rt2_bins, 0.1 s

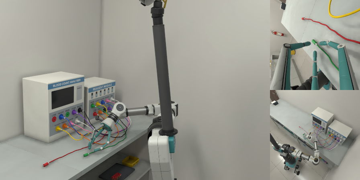R 463 -214 939, 37 70 -62, -29 -54 -79, 38, tips 0 -25 200, 22 13 199, -22 12 200. Base. Camera -2 1280 1660, 15 -96 -23, -98 -17 6

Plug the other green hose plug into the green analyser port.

0 132 135 123 128 127 127 219 128 132 128 124 126 128 132 126 128 128 128 128
